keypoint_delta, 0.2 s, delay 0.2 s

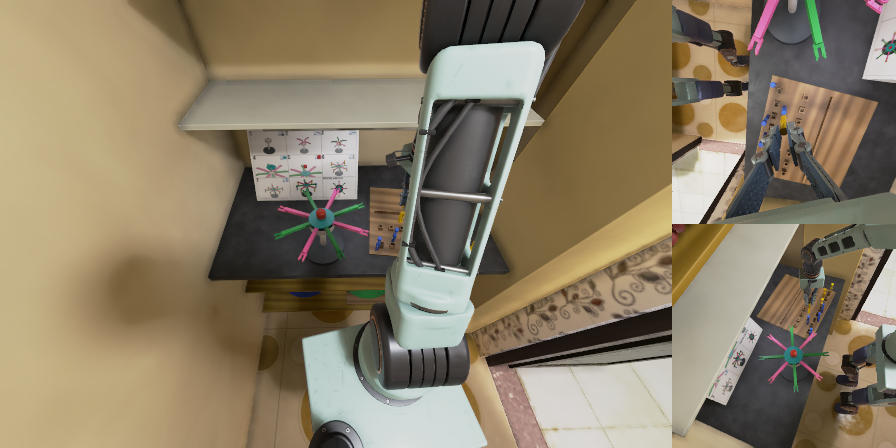R 219 523 482, 1 100 -2, -40 2 92, 13. Camera 752, 0 80 61, 100 0 0

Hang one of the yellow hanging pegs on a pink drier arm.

R412471508502498499499500487
